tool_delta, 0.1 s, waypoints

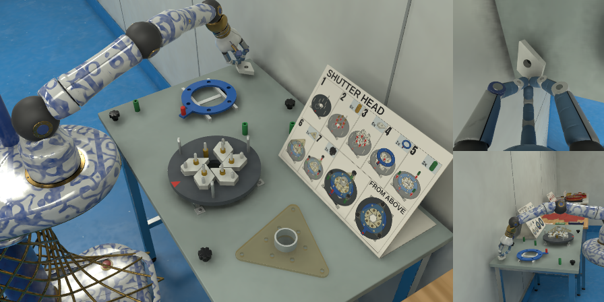R 5 941 1470, 35 89 30, -94 32 14, 3, tips 0 -8 146, 8 5 146, -9 5 146. Base. Camera 994, -3 69 73, 100 4 0

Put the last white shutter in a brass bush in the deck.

R506496454500500501497t500507497i491494495m508496496 B501501499
